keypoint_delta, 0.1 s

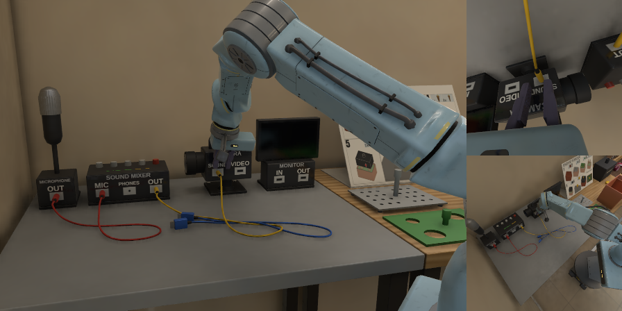R -38 276 1037, -18 92 35, -96 -10 -25, 21. Camera 372, 0 24 97, 100 0 0

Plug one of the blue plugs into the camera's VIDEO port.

R493484485498506480503509465
